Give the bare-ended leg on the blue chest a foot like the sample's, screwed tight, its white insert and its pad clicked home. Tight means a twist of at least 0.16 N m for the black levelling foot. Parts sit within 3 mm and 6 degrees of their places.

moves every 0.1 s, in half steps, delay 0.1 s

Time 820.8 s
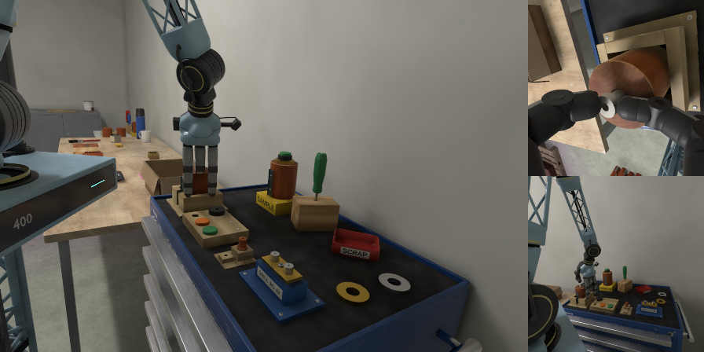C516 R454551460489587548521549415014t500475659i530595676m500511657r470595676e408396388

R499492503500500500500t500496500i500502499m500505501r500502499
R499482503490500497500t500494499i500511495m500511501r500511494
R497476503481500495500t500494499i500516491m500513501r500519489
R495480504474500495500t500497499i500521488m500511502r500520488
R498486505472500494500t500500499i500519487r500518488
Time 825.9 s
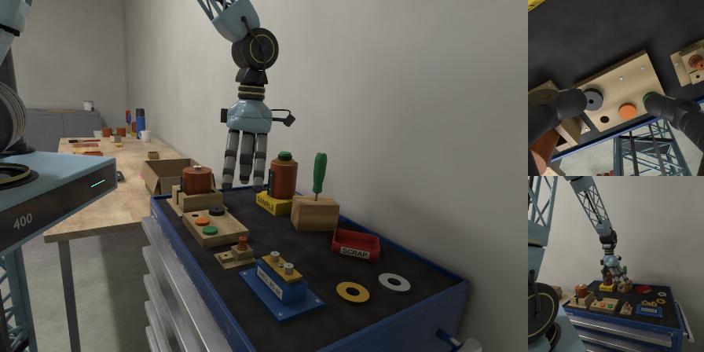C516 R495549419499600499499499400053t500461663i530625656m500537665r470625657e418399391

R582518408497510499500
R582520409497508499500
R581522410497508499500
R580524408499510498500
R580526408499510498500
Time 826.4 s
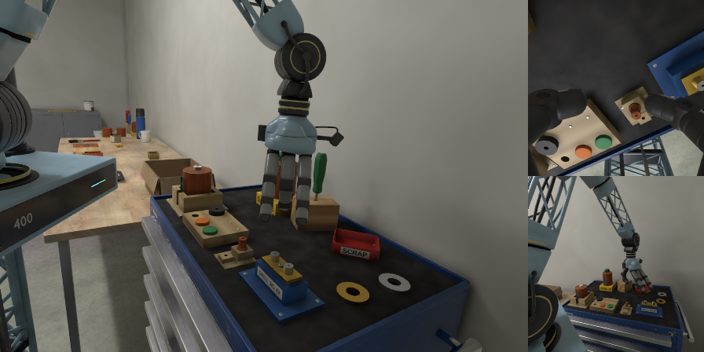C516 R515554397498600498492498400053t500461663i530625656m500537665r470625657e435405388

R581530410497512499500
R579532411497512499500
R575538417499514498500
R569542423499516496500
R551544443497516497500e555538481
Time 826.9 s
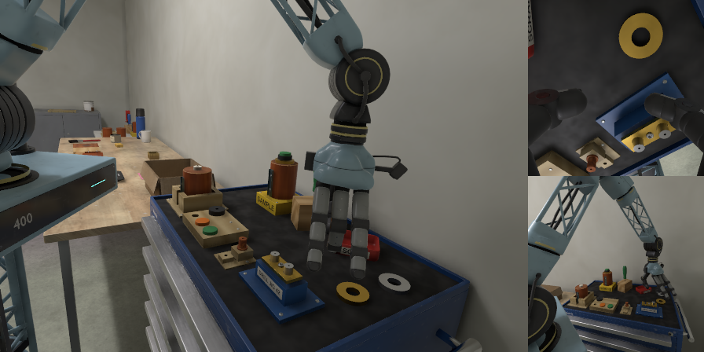C516 R536562374498600498480497402053t500461663i530625656m500537665r470625657e454416382

R530542467497512499500e541530488
R512528487499508498500
hold
hold
hold
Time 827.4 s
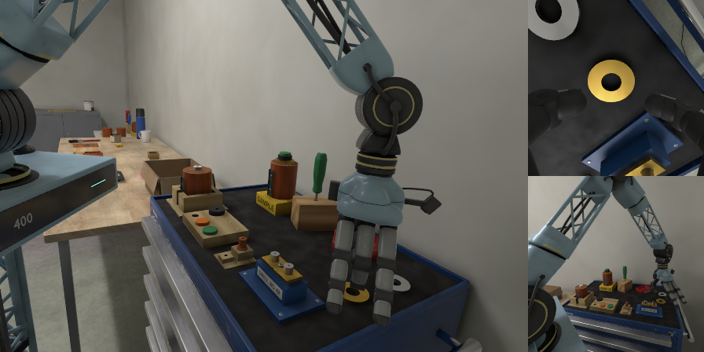C516 R541570368499600497473497404053t500461663i530625656m500537665r470625657e459421380

R501512502
R501524502
R501534504
R503536501
R500534500
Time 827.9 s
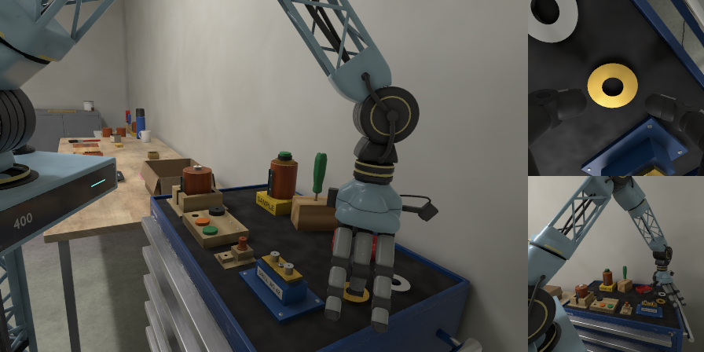C516 R542575368499600497473496404053t500461663i530625656m500537665r470625657e463424381

R500528500
R500518500
R500510500
Rt500500499
hold
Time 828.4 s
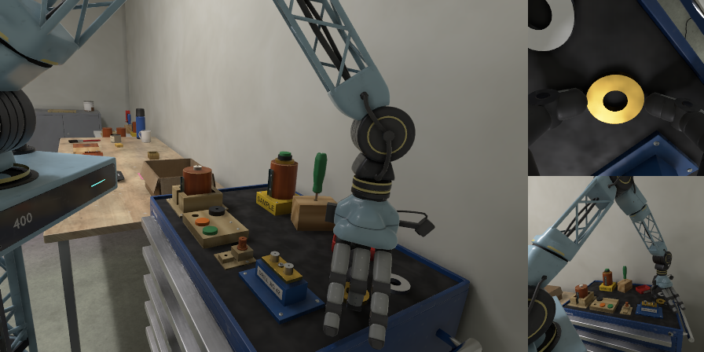C516 R542580368499600497473497404053t500461662i530625656m500537665r470625657e465426381

hold
Rt500503497m500497495
Rt500501499m500495495
Rt500499501
Rt500499502m500501500
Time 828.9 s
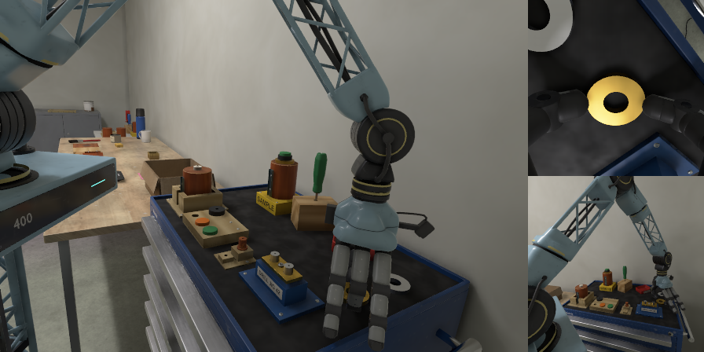C516 R542580368499600497473497404048t500462659i530625656m500534661r470625657e465426381

Rt500502501i500497503m500497500r500498502
Ri500493506m500496500r500496504
Rt500504499i500493506m500495498r500495505
Ri500494505r500495504
Rt500504497i500494504m500495498r500496503
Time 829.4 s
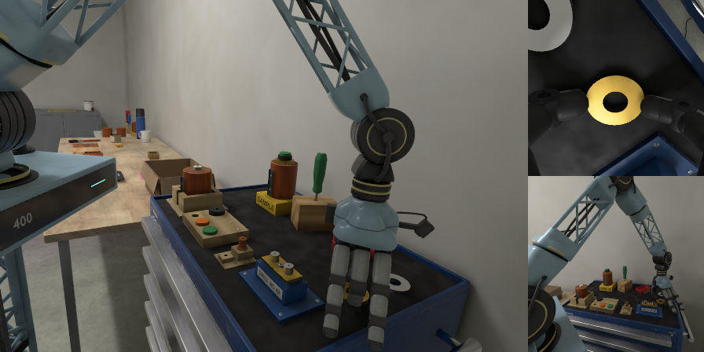C516 R542580368499600497473497404046t500463660i530618662m500533660r470620662e465426381

R500498500i500495504
R500496500t500504497i500496503
R500492500i500497502r500503497
R498484501500498500500i500497502m500494497r500503498
R497470503500496500500t500504498i500496502m500493497r500502498
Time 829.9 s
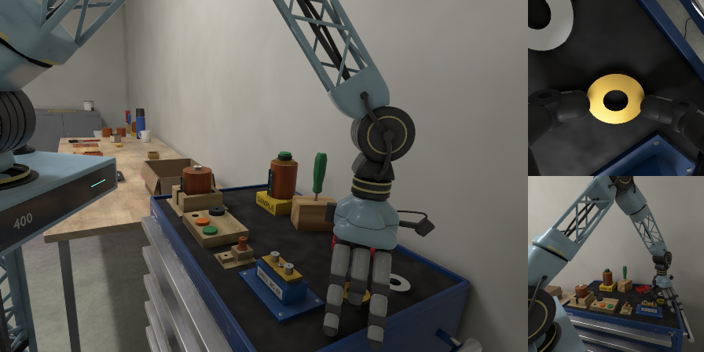C516 R542579368499600497473496404045t500464658i530612667m500533660r470613667e464425381

R490450513500490500500i500495503m500492497r500502498
R476428527502482499500t500505498i500494503m500491497r500500499
R456420547502476499500i500494503r500501499
R438424565500476500500t500506498i500494503m500490496r500502498
R426436581501476502500i500495503m500489496r500502498
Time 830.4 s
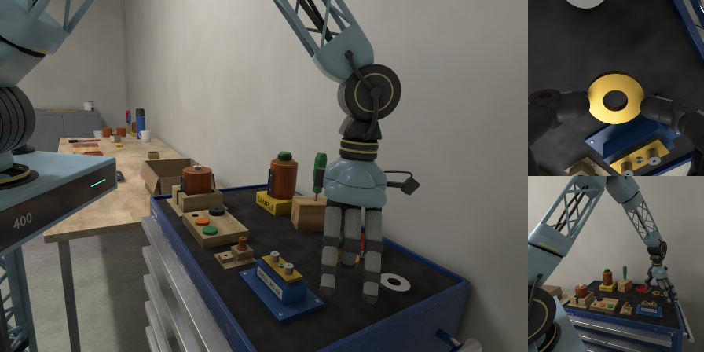C516 R533562377500600497489497401045t500464658i530604671m500532660r470608670e449413383

R420446585501480502500
R418454586501482502500t500507497i500495503m500488495r500503498
R415460589501482502500i500494503r500503498
R414466592501484502500
R413472590501484502500
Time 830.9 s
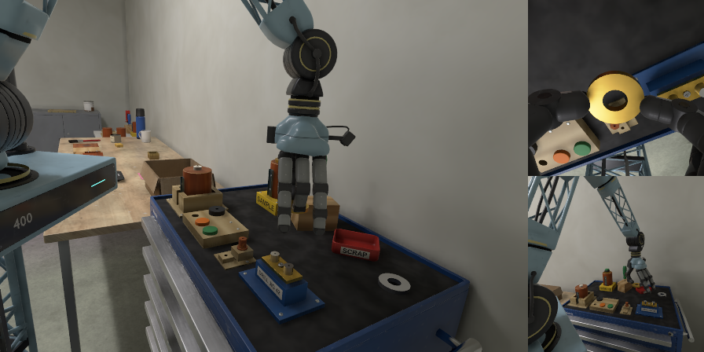C516 R509549403501600497508497400045t500464658i530596675m500532660r470605672e427402388

R413474590501484502500
R414476592501484502500
R412478593501486502500
R412482593501486502500
R414484592503484501500
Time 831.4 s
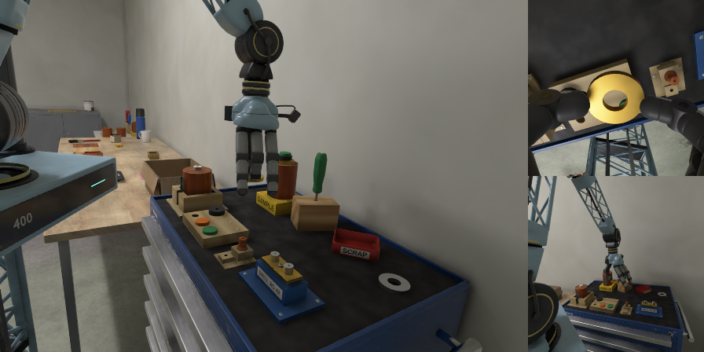C516 R487544425501600497520497402045t500464658i530596675m500532660r470605672e410396390

R414488592503482501500
R412492593501482502500
R412498593501480502500
R416504591501478502500
R418512586503478501500
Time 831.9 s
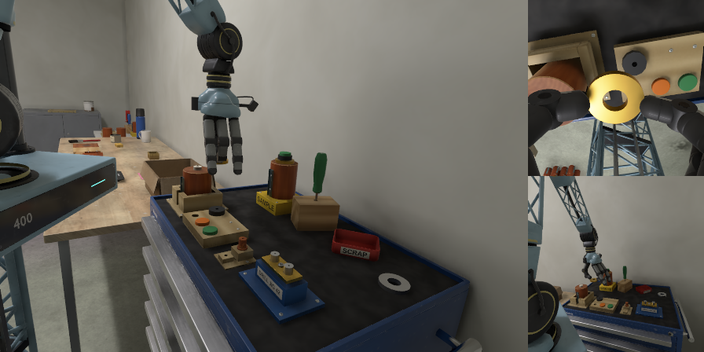C516 R464543449501600497537497407045t500464658i530596675m500532660r470605672e402395393

R432520572503480501500
R451526551501484502500
R473520530501488502500
R490510513
hold
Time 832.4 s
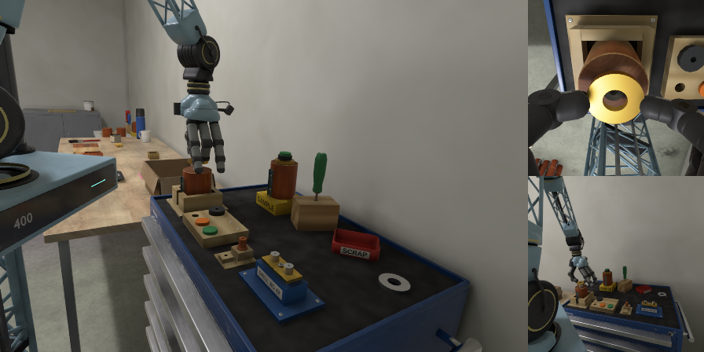C516 R453548461501600498549497413045t500464658i530596675m500532660r470605672e403396398

hold
hold
hold
R499502498502500499500
R499508498504500499500
R499510498
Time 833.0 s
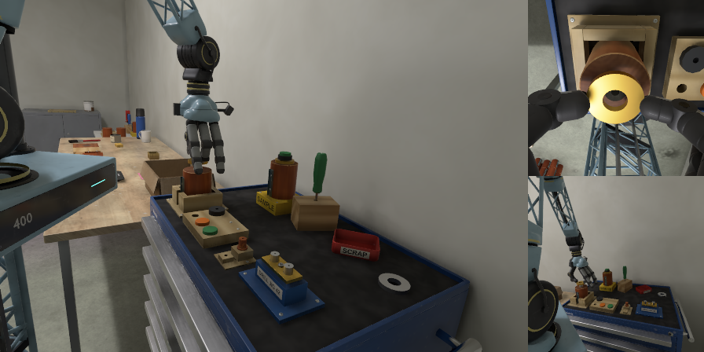C516 R453548461501600499549498413045t500464658i530596675m500532660r470605672e403396398

R499508498
R499504498
hold
hold
R500504500
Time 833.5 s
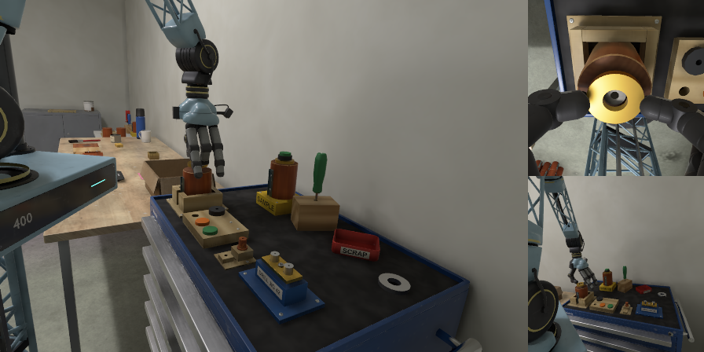C516 R453550461502600500549499413045t500464658i530596675m500532660r470605672e404396398

R500510500
R500514500
R500512500
R499508498
hold
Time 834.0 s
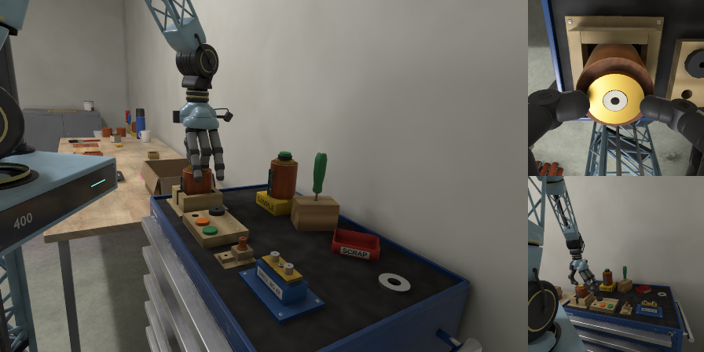C516 R452553461502600500549499413045t500464658i530596675m500532660r470605672e405397400

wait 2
Rt500504499m500494498r500501499
Rt500501500m500499500r500501500
Rt500499501m500501500r500501500
R500498500t500499502
R500490500t500499501
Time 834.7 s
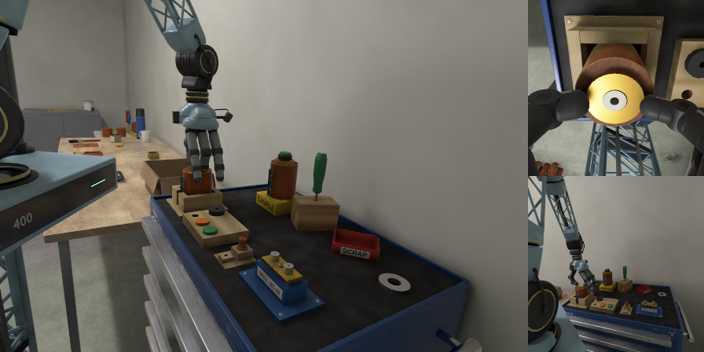C516 R452553460502600500549499413046t500463659i530596675m500533660r470606672e405397400

R500478500500498500500t500499501i500511495m500503501r500507495
R503472497500490500500t500500499i500517491r500512491
R507470491500476500500i500517490r500509493
R512472482500456500500i500515489r500514489
R518474474500442500500i500513490r500512491
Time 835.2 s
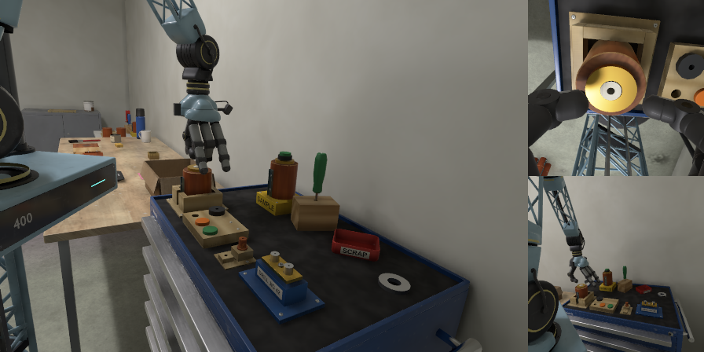C516 R454546459502600500564499423049t500463659i530614666m500535661r470611668e402395395

R524480467498434501500i500510492r500510492
R528488463498432501500i500506495r500505496
R531500460498432501500r500506495
R534508454500434500500i500502499
R535518454500432500500
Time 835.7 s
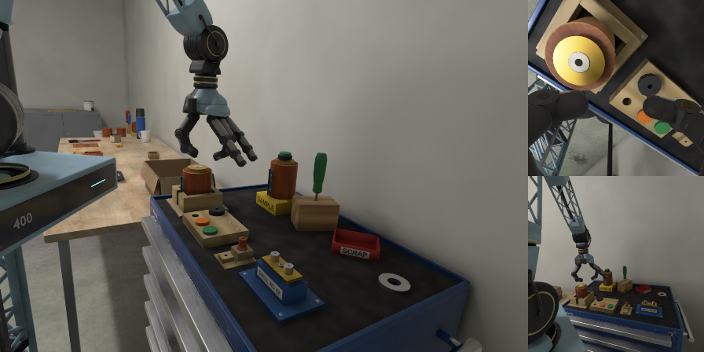C516 R462544448501600501598499480049t500463659i530625657m500535661r470623659e401394390

R534530454500430500500
R532542455497428499500
R530558460499428498500
R525568466499430498500
R518566476499444498500
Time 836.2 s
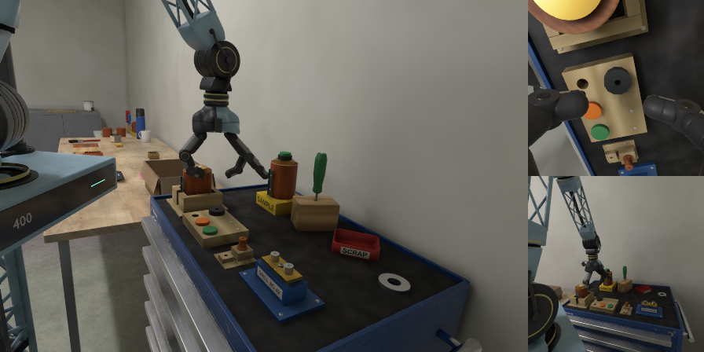C516 R470557438501600501592499539049t500463659i530625657m500535661r470623658e414397391

R509554486500462500500
R502530495500480500500
R501510497
hold
hold
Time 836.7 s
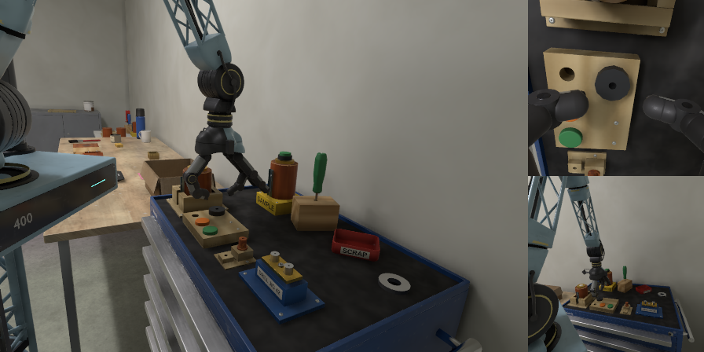C516 R471564436501600501584499555049t500463659i530625657m500535661r470623658e421400392

R499502498500510500500
R499506498500522500500
R499512498499530498500
R499516498499532498500
R500524500500530500500
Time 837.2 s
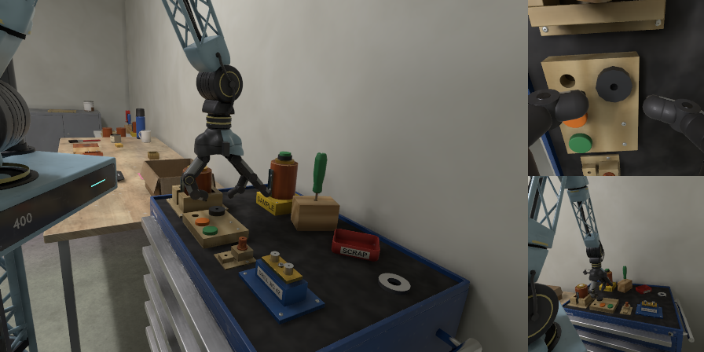C516 R471566436502600500593498538049t500463659i530625657m500535661r470623658e422401395

R499532498500526500500
R502536499500514500500
R500532500
R500522500
R499514498
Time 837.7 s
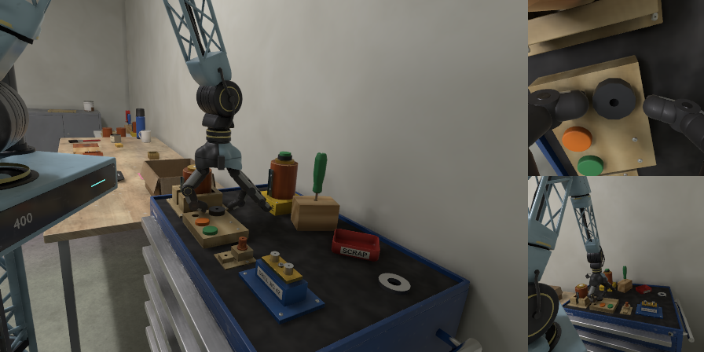C516 R471575436501600500596499527049t500463659i530625657m500535661r470623658e428404399

hold
R500502500
hold
Rt500499501
Rt500501500m500498500
Rt500504499m500495499
hold
Rm500501500
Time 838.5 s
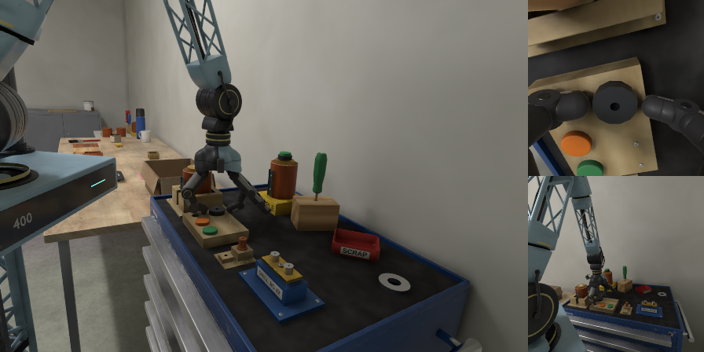C516 R471575436501600500596499527043t500465658i530625657m500532660r470623658e428404400

Rt500503500
Rt500505500
Rt500506500
hold
Rt500499500m500498499
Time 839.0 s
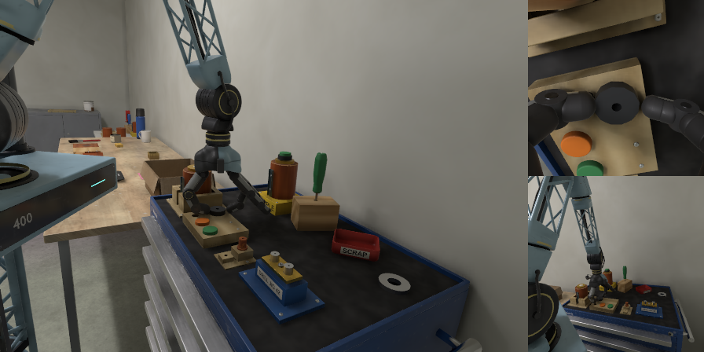C516 R471575436502600500596498527040t500470658i530625657m500534660r470623658e428404400

Rt500501499i500496503m500493498r500499501
Rt500504498i500493506m500488496r500495504
Rt500506497i500493506m500489496r500491507
Rt500507498i500492506m500491497r500491507
Ri500492506r500492506
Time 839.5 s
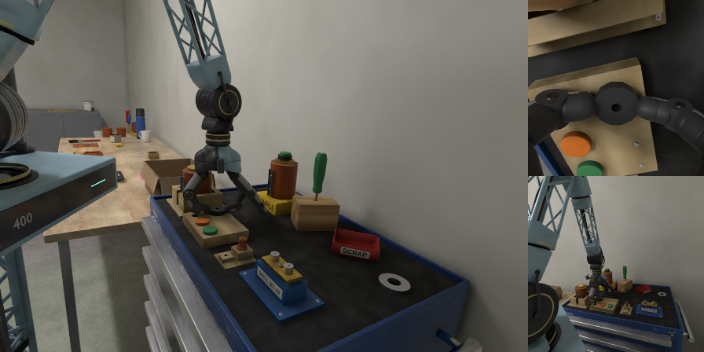C516 R471575436502600500596498527035t500470657i530617663m500528658r470616664e428404400

Rt500508498i500492506m500491498r500492505
R502498499i500492505r500492505
R502494499i500492505m500491497r500492505
R500488500t500507497i500492505r500492505
R501482502i500492505r500492504
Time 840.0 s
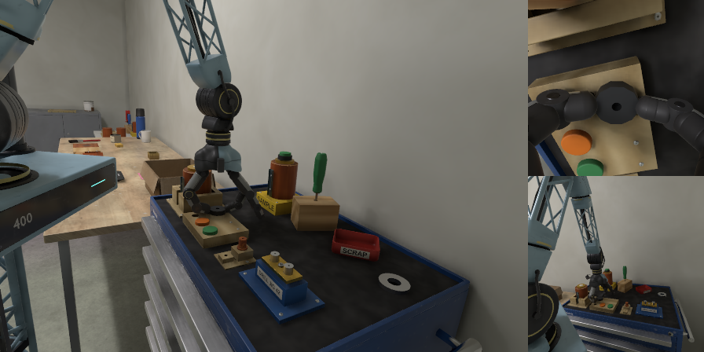C516 R471574436502600500596498527034t500471658i530605671m500528659r470604672e427404399

R501480502
R500478500500498500500
R499468503500484500500i500499500r500496502
R495456504498466501500t500508496m500490496
R492442507498448501500
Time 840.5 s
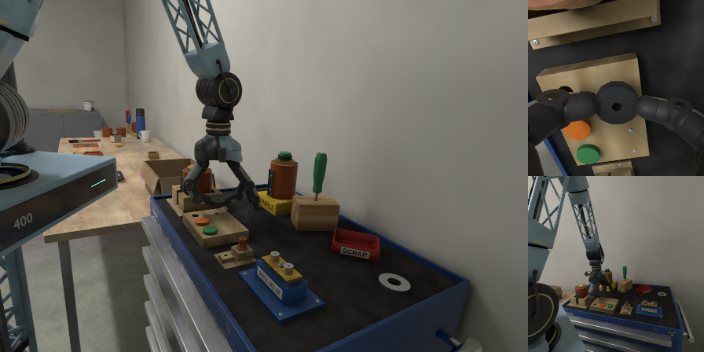C516 R471566436502600500592498538034t500471658i530599675m500528659r470596676e421401395

R492436512498432501500i500498501
R490434513498422501500
R489438515499420503500
R486444519501418502500
R485450521501418502500
